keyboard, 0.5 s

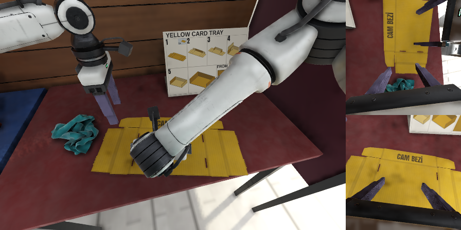R -30 446 245, 1 85 52, 100 0 -2, 128. L -189 336 316, 1 100 -5, 17 -5 -98, 84. Base. Head 0 49. Camera 496, 0 75 66, 100 0 0

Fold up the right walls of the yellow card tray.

R> f36
